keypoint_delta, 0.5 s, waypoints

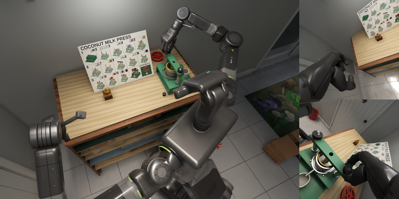R 127 767 881, 1 100 1, -78 1 -62, 26, tips 14 27 124, 24 68 125, 6 68 126, -10 40 65, -22 39 59. L -321 657 285, 0 100 0, 59 -1 -81, 21, tips 17 -22 107, 17 -72 108, 6 -43 74, -10 -40 66, -22 -39 60. Base. Camera 977, 1 83 55, 100 -1 0

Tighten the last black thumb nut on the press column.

R501500500493500459508499537t503520494i498488496m499489496r500500494l501501495 L501500500502499496497499503t500500500i500500500m500500500r500500500l500500500 B500499500
